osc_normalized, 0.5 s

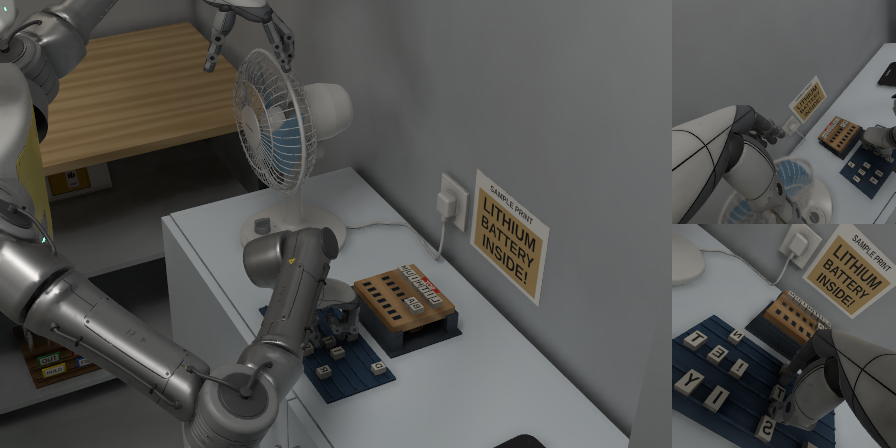R 571 -49 829, -1 0 -100, 95 32 -1, 14, tips 15 29 135, 16 72 136, 7 47 80, -11 43 71. L 465 144 1248, 0 0 -100, -100 0 0, 104, tips 9 10 133, 25 -112 135, 6 -113 135, -11 -113 131. Base. Camera 355 -1420 1990, 13 82 -56, 99 -16 1

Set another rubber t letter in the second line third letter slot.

[0.000, -0.003, -0.016, 0.000, 0.000, 0.000, 0.86, 0.007, 0.034, 0.000, 0.001, -0.029, 0.000, 0.000, 0.000, 0.000, 0.000, 0.000, 0.000, 0.000, 0.000, 0.000, 0.000, 0.000, 0.000, -1.00, 0.000, 0.000, 0.000, 0.000, 0.000, 0.000, 0.000, 0.000, 0.000, 0.000, 0.000, 0.000, 0.000, 0.000, 0.000]
